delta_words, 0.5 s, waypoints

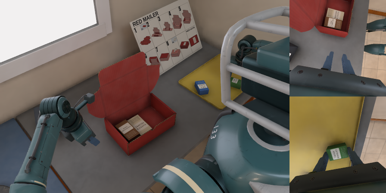R 435 804 940, 1 100 0, 86 -1 -50, 59. L -175 674 505, 30 93 23, 61 0 -79, 28. Base. Camera 836, -1 69 72, 100 1 0

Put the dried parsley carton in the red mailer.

R left 13 up 59 near 8 ccw 4 close 6 B500500500
